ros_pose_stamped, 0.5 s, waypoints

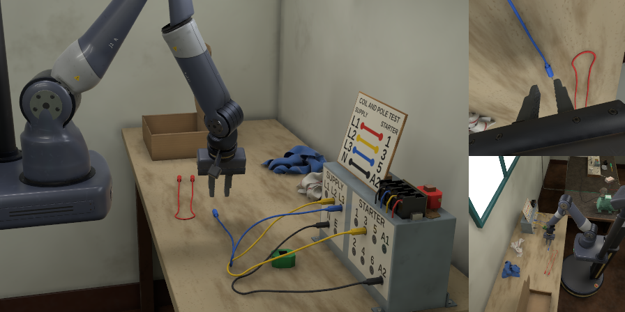R 435 21 76, 5 38 -93, -99 14 1, 25. Base. Camera 93 -1364 643, 25 91 -32, 97 -26 1
pose: {position: {x: 0.4354, y: 0.0211, z: 0.0757}, orientation: {x: -0.643, y: 0.741, z: 0.129, w: 0.143}}
gripper: {position: 0.0254}
base: {forward: 0.0000, left: 0.0000, turn_left: 0.000}

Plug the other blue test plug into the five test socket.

pose: {position: {x: 0.4306, y: 0.0308, z: 0.0631}, orientation: {x: -0.645, y: 0.739, z: 0.131, w: 0.143}}
